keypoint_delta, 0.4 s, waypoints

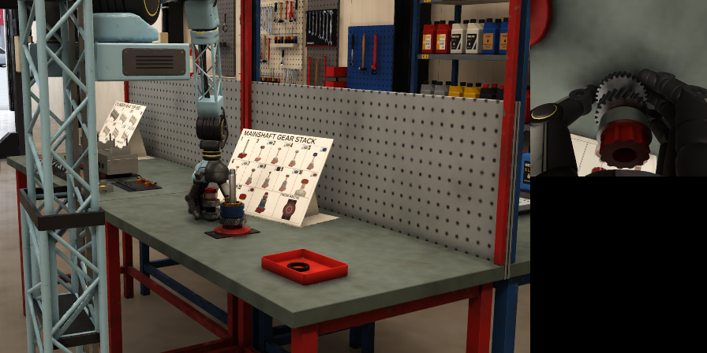R -168 519 2295, 0 100 0, -90 0 43, 64, tips 0 -41 175, 30 36 177, 0 47 178, -30 36 177. Camera 544, 0 17 99, 100 -1 0

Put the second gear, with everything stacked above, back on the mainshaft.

R499497501486500506514500492t500530491i500485498m500472495r500487498
